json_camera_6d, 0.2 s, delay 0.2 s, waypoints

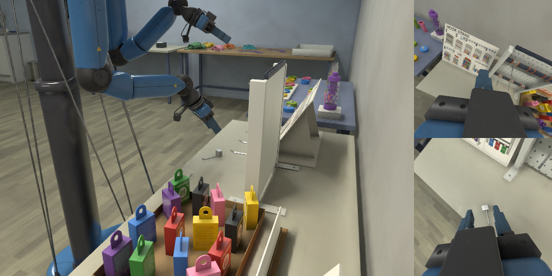R 25 -43 1224, 50 64 59, 45 39 -80, 46. L 76 -376 1190, 83 56 7, -12 31 -94, 0. Base. Camera 1301, 0 -93 -38
{"right": {"position": [0.025, -0.043, 1.224], "rotation": [0.743, -0.663, 0.091, 0.449, 0.393, -0.802], "gripper": 0.046}, "left": {"position": [0.076, -0.376, 1.190], "rotation": [0.546, -0.772, -0.326, -0.125, 0.311, -0.942], "gripper": 0.000}, "base": [0.000, 0.000, 0.000]}

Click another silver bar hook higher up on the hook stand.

{"right": {"position": [0.037, -0.017, 1.245], "rotation": [0.722, -0.678, 0.139, 0.483, 0.349, -0.803], "gripper": 0.046}, "left": {"position": [0.076, -0.376, 1.190], "rotation": [0.549, -0.771, -0.322, -0.124, 0.306, -0.944], "gripper": 0.000}, "base": [0.000, 0.000, 0.001]}
